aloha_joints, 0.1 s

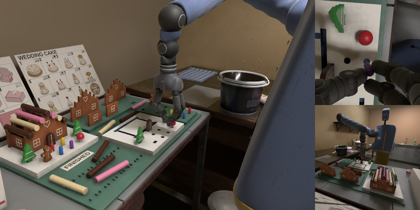R joints 113 36 -116 132 -70 8 -8, 553 -149 95, -4 -2 -100, -98 -17 5, 0, tips 0 -12 176, 15 15 179, -15 6 176. Torso joints 620. Camera 12 620 503, 57 -74 -36, -78 -62 4
[1.969, 0.629, -2.028, 2.296, -1.225, 0.141, -0.132, 0.00, 0.000, -0.012, 0.176, 0.015, 0.015, 0.179, -0.015, 0.006, 0.176, 0.620]

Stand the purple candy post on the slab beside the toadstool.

[1.944, 0.625, -2.039, 2.293, -1.209, 0.108, -0.134, 0.00, 0.000, -0.005, 0.173, 0.015, 0.005, 0.176, -0.015, 0.005, 0.175, 0.620]
